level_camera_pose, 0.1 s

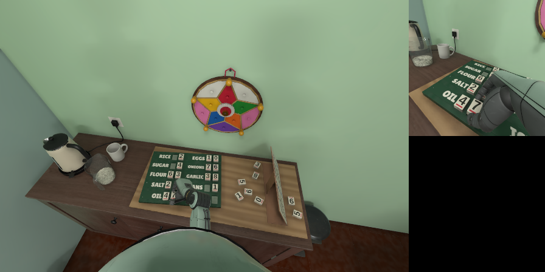R -156 913 396, -47 88 -5, -11 -1 99, 21, tips 20 30 149, 20 86 150, 8 54 75, -13 51 67. Base. Head -16 49. Camera 968, 0 75 66, 100 0 0
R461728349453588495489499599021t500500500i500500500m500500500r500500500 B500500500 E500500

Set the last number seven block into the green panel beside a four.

R461730349453588495489500599005t502513497i502487497m500499501r500499500
